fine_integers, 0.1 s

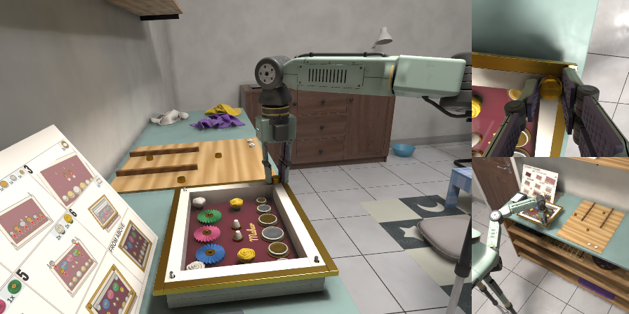R 808 -25 75, 0 0 -100, -99 -10 0, 25. Base. Camera 956 656 383, -7 -93 -35, -99 9 -5
80843,-2460,7457,-23313,21001,46,2502,0,0,0

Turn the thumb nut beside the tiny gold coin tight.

80846,-2459,7457,-23288,21028,45,0,-1,0,0
